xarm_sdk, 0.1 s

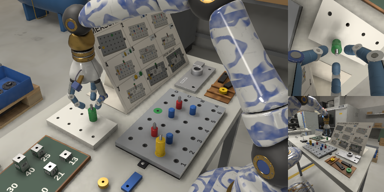R 576 -8 92, -1 1 -100, 100 -2 -1, 36, tips 0 -25 146, 23 13 146, -22 13 146. Base. Camera 85 442 593, 45 -67 -60, -83 -55 -1
arm.set_servo_cartesian([575.9, -8.4, 91.7, -179.5, -0.5, 88.8])
arm.set_gripper_position(213)
arm.move_thumb(0.0, -25.4, 146.0)
arm.move_index(22.9, 12.7, 146.1)
arm.move_middle(-22.2, 13.2, 146.1)
base.move(0.0, 0.0, 0.0)

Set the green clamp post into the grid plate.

arm.set_servo_cartesian([575.1, -7.7, 70.4, -179.5, -0.5, 88.7])
arm.set_gripper_position(212)
arm.move_thumb(0.0, -25.9, 146.0)
arm.move_index(23.4, 12.8, 146.1)
arm.move_middle(-21.9, 13.7, 146.1)
base.move(0.2, 0.0, 0.0)
